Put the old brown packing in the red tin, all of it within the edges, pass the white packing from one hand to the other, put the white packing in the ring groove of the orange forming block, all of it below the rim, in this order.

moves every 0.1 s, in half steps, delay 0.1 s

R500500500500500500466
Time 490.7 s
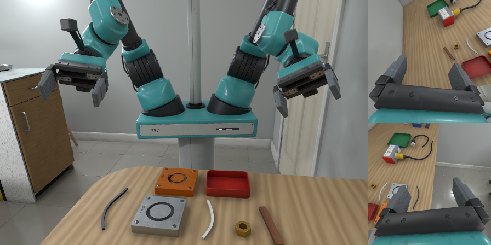C521 R436529378493545411402481498094 L558536379480544412424549542094

R512510502504500500500
R534528504510500498500
R557546507516502499500
R571560510521504500500
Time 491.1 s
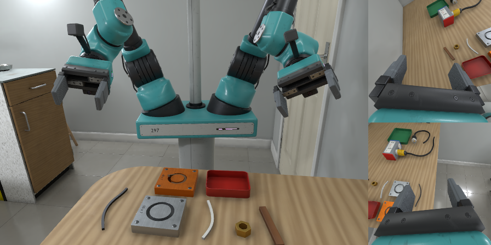C521 R441533379493549413402481497069 L558536379480544412423549542094

R579568512524504497500
R579570512526506498500
R579570512529508497500
R578572511531510496500
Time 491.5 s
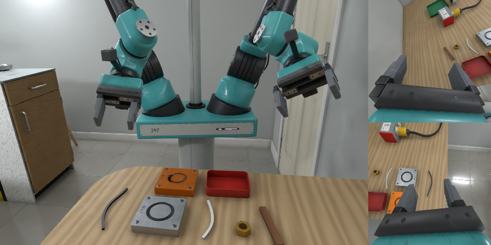C521 R458547381490564424401483498060 L558536379480544412423549542094

R572572513532514494500
R570574514534518491500
R563570513536522487500
R553562512534524486500
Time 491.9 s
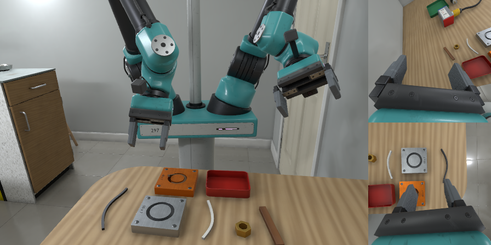C521 R473563384487581443401488507060 L558536379480544412423549542094

R537554511533526484500
R527548509533526481500
R517536507527524483500
R507524504521518486500
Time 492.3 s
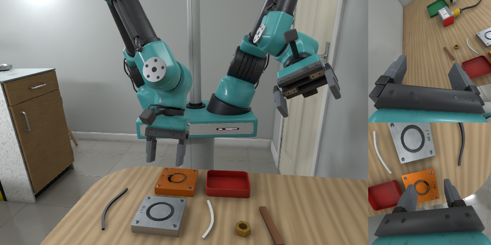C521 R481574386488594467403496524060 L558536379480544412423549542094

R502512501513512489500
hold
hold
R497500501
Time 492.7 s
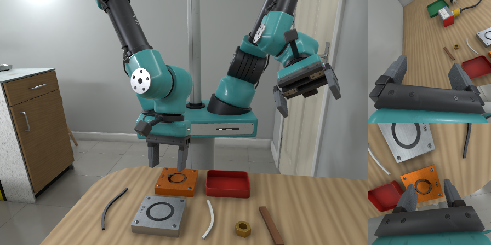C521 R482576386492596475405500531060 L558536379480544412423549542094

hold
hold
R497500501
hold
hold
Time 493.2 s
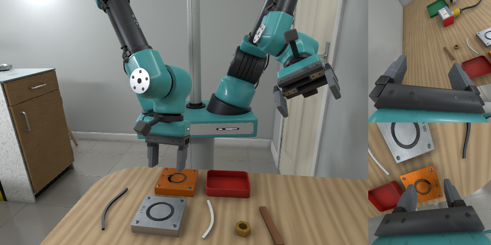C521 R482576386492596475405500531060 L558536379480544412423549542094

R500500500502500501460
R500504500
R499506497500500500500
R500508496
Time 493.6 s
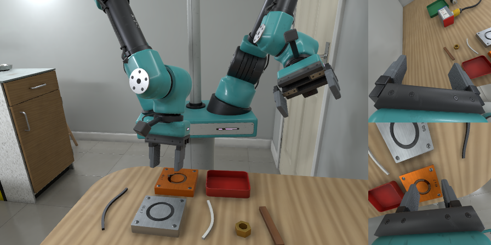C521 R482577386492597475405500531046 L558536379480544412423549542094

R501508494
R501510494
R500510496
R499510497
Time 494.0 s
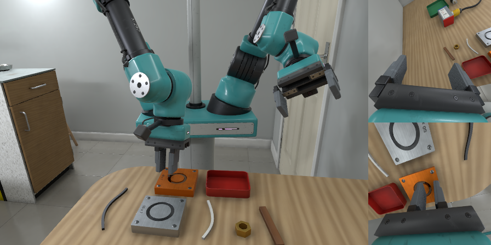C521 R482579385492597475405500531020 L558536379480544412423549542094

R499510497
R499510497
R500510500
R500510500
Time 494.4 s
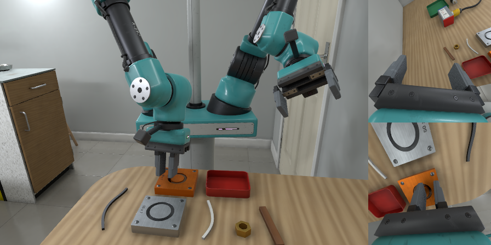C521 R482581385492597475405500531020 L558536379480544412423549542094

R500510500
R500510500
R502512501
R500512500
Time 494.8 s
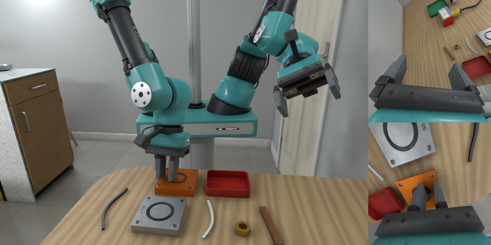C521 R481583385492597475405500531020 L558536379480544412423549542094

R500500500
hold
hold
hold
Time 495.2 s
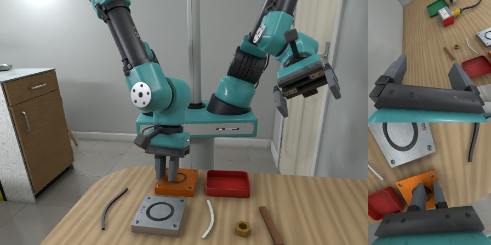C521 R482583385492597475405500531020 L558536379480544412423549542094

hold
hold
R500500500500500500480
hold
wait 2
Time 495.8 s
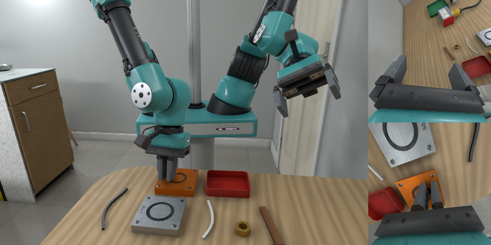C521 R482583385492597475405500531006 L558536379480544412423549542094

R500500500
hold
R500498500
R500494500499502502500
R500486500
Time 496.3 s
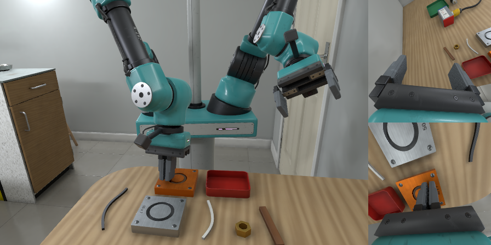C521 R482583384492597475405500531004 L558536379480544412424549542094

R502474501
R507464499
R520456497
R539458495
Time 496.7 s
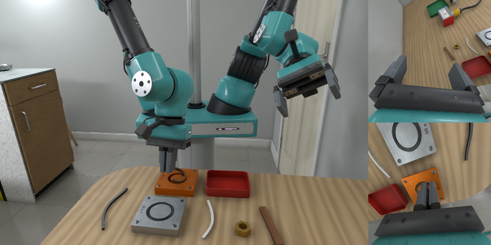C521 R483577384491596475405500532004 L558536379480544412424549542094

R560468493
R578484489
R590496488
R589504490
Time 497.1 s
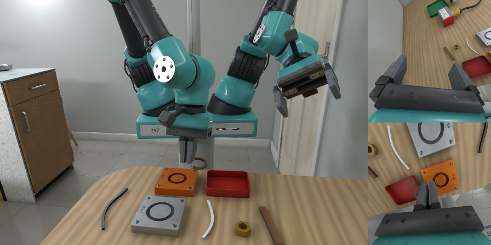C521 R497571382491596475405499532004 L558536379480544412423549542094

R577510491
R561514491
R539514495
R519510499
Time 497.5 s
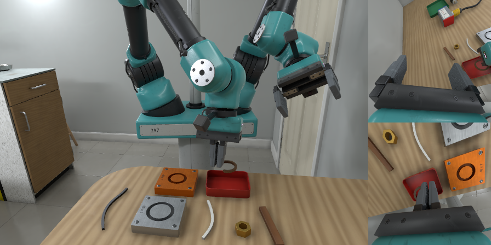C521 R512573380491596475405499532004 L558536379480544412423549542094

hold
hold
R500500500
hold
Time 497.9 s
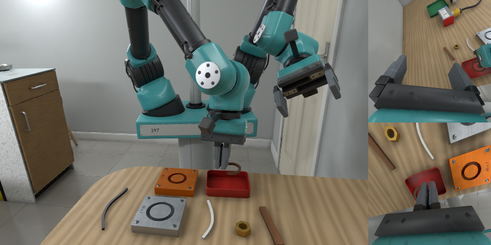C521 R514574380491596475405500532004 L558536379480544412423549542094

hold
hold
R501500498
hold
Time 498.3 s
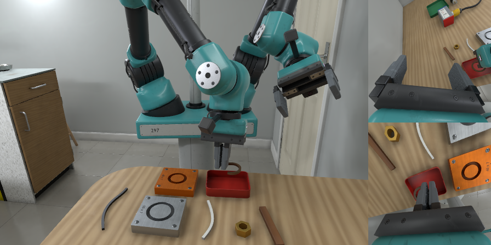C521 R514574380491596475405500532004 L558536379480544412423549542094

hold
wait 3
R500506500
R501516498
R502528496
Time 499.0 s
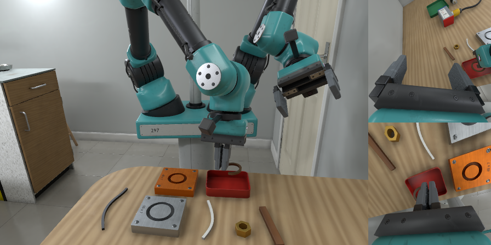C521 R514575380491596475405500532004 L558536379480544412423549542094

R502534496
R501536498
R500534500
R500526500
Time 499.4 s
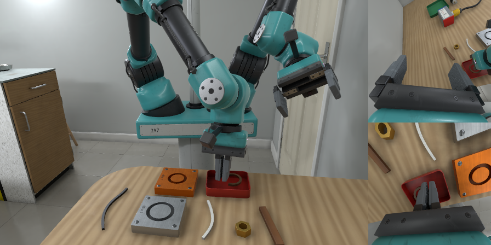C521 R514582379491596475405500532004 L558536379480544412423549542094

R498516499500500500513
R500508500
R500504500
hold
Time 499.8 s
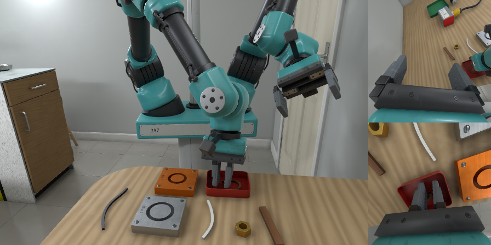C521 R514585379491596475405500532017 L558536379480544412423549542094

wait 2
R500486500
R500470500
R502450501
R499438497498498499521
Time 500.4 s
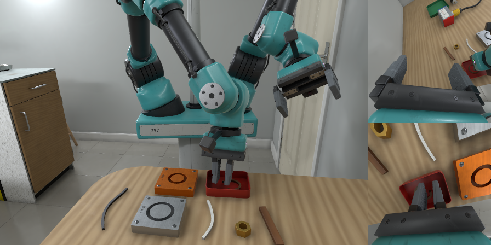C521 R514582379491596475405500531017 L558536379480544412424549542094

R495444488496486498500
R488460476494472499500
R479480458492468498500
R472500442492468498500
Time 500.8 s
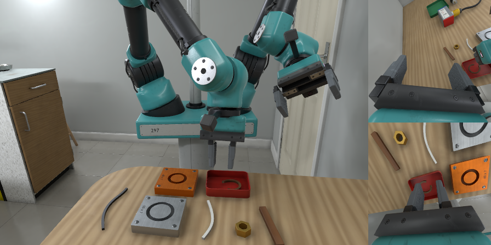C521 R513571377495596471402501521034 L558536379480544412423549542094

R469522439496468500500
R472538449497468501500
R481544467499474502500
R491536486499482502500
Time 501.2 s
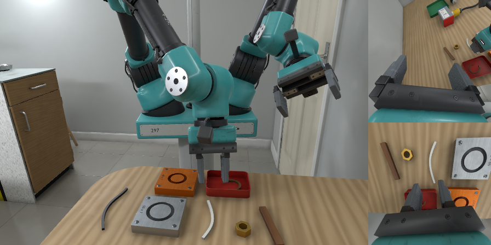C521 R507575365502595467400501497038 L558536379480544412423549542094

R497522496499490502500
R498506499
hold
hold
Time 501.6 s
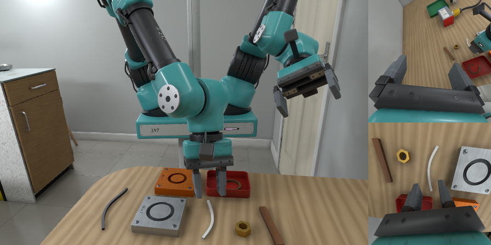C521 R505580363504594467401500488038 L558536379480544412423549542094

R500500500500500500482
R501504498
R501508498
R501512498500498500500
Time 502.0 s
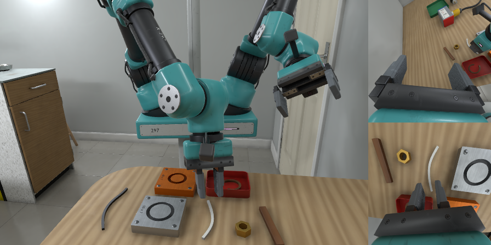C521 R506580363504594467401500488021 L558536379480544412423549542094

R501512498
R501512498
R500510500
R500510500500498500500
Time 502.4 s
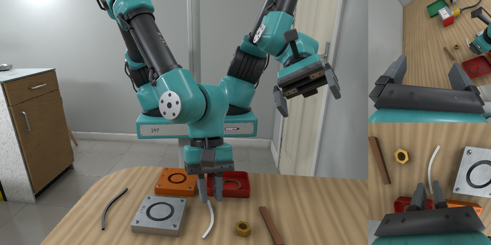C521 R506583362504594467401500487020 L558536379480544412423549542094

R502510501
R501510498
R501512498
R500512500
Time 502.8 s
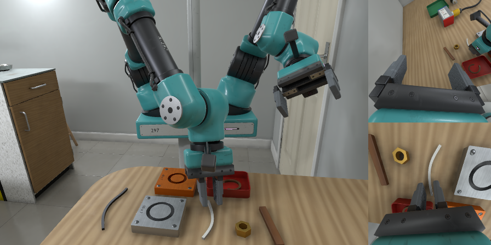C521 R506585362504594467401500486020 L558536379480544412423549542094

R501512503
R500512500
R500512500
R500500500
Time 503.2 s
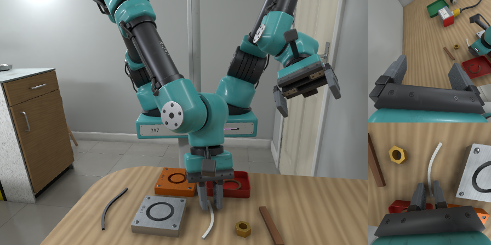C521 R506587363504594468401500486020 L558536379480544412423549542094

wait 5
R500500500500500500480
hold
hold
hold
hold
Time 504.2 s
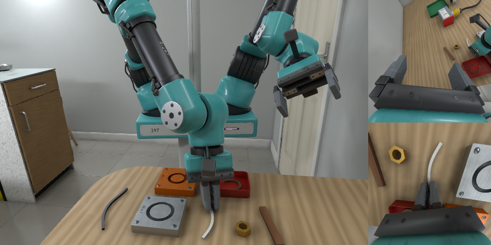C521 R506587363504594468401500486004 L558536379480544412423549542094

hold
L500500500500500500460
R501490498 L494500495503504495460
R501476498 L485498490507510486460
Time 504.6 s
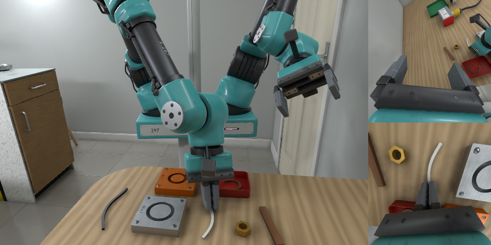C521 R506587363504595468401500486004 L558536379480544412424549542087

R500456500 L477496483513518480461
R499440502 L471496478517526477500
R499440497491496491500 L466494475517532477500
R502456492476494481500 L466494475516534479500
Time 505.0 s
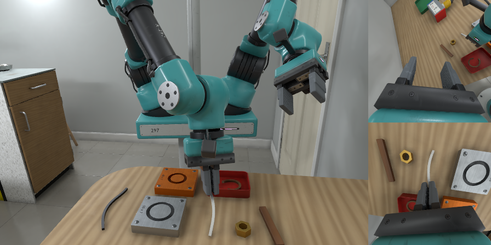C521 R506576362505594467401500486004 L553535375475555421440555558051

R503468495472492476500 L468494479515532485500
R504476497478492477500 L475494483511526492500
R500478496483494480500 L481496485507522495500
R500478496484494478500 L480498487507524495500
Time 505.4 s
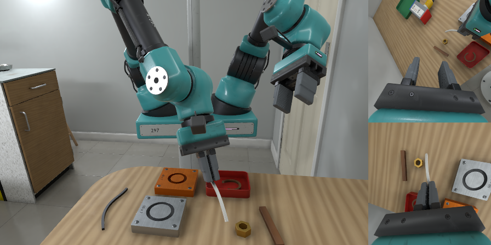C521 R506570361522585452403513479004 L547534371465565433460555573044

R499470497481490472500 L471494482504532497500
R499462497480486465500 L465490477502540501500
R497458496482484461500 L460486472500546504500
R496456495485482460500 L463488476498544508500
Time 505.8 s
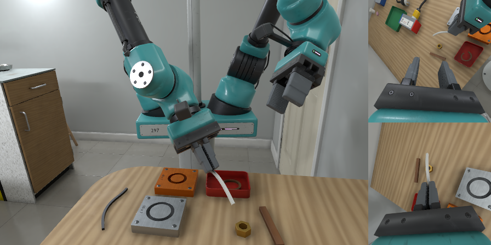C521 R506563361544570443410531468004 L540532367450567445481553582044

R494456499489478460500 L468490479494542511500
R494454499491476461500 L468492479492542511500
R489452499493474462500 L469490482490540515500
R488450501495472466500 L471490482487538516500
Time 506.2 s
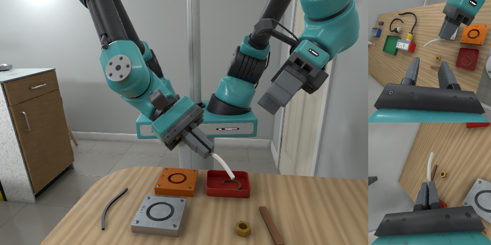C521 R505552361571548448429551451004 L533530362431561461504556582044

R486450502497468467500 L471490482484536518500
R486448502498464470500 L474490482483534520500
R480450503501462476500 L475490483480532521500
R478448504501460480500 L474490484477530522500
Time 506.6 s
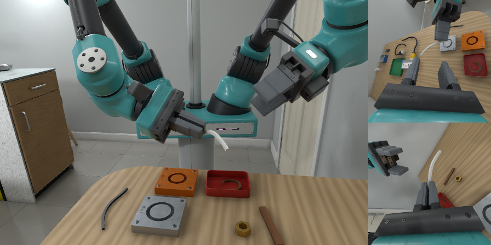C521 R501541362590529468457563436004 L527528358415547475516567572044

R478448504503456486500 L476490485476528524500
R477448506505454491500 L477490483476526524500
R472448506504454497500 L479490484475524525500
R472452506504458502500 L480490487474522525500
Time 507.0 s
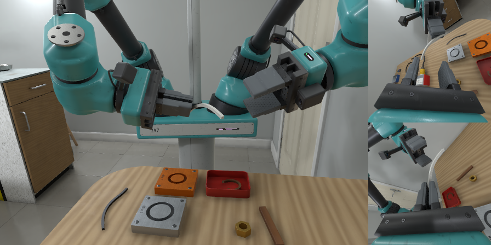C521 R496530363598522500485568428004 L521525355405528488517582555044

R478462504503466506500 L480490487473520526500
R486474502503476506500 L480490487474518525500
R493486501503488504500 L485494490478514520500
L490494493484510514500
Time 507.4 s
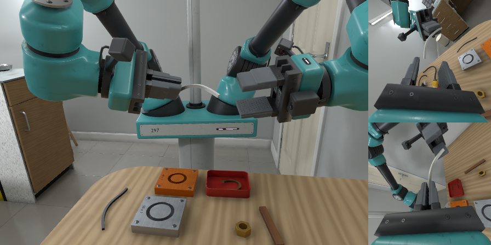C521 R491523364594525522498570429004 L517523352400508498507593536044

L496498495491506509500
L498500499
hold
hold
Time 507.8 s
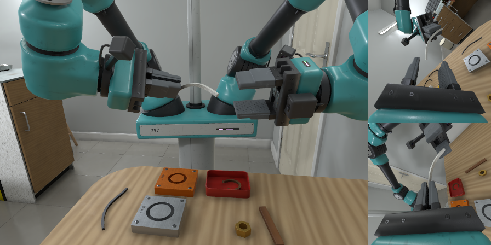C521 R491523364594525523498570429004 L516523352400503502503595530044

L494498499504498502478
L488496501507498504500
L480494503508500506500
L474494502510500507500
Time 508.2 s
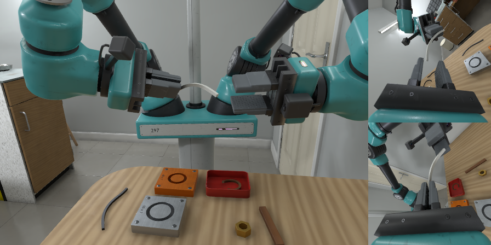C521 R491523364594525523498570429004 L515522352400501501501594533024

L472494501511498508500
L475492500511498508500
L481494501508498506500
L486496502506500505500
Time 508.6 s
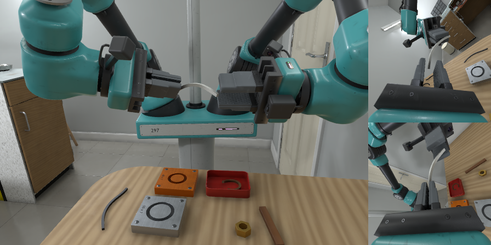C521 R491523364594525523498570429004 L509520352400495500496591541022

L493496501
hold
hold
hold
hold
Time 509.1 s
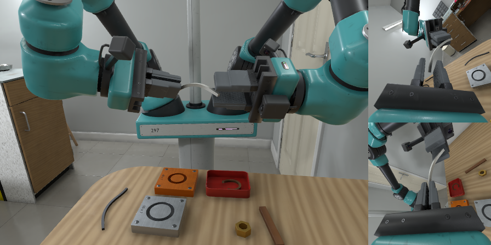C521 R491523364594525523498570429004 L508520352400493500494590542022

hold
hold
hold
L497502501
L497502501500500500478
